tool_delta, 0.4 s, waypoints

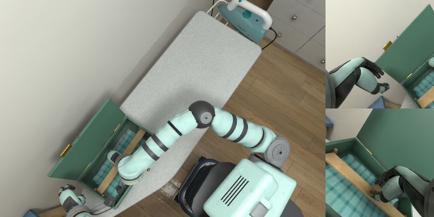R -186 968 37, 5 100 -4, -80 7 59, 18, tips 12 23 104, 18 52 106, 3 54 105. L -275 780 -72, -11 99 8, 81 14 -56, 24, tips 13 -21 105, 18 -57 106, 4 -58 105. Base. Camera 1921, -1 97 25, 100 1 0

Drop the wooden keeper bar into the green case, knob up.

R499492512473501500486t501507499i499497499m500499500 L500500500501500501501t500500500i500500500m499500500 B500500500
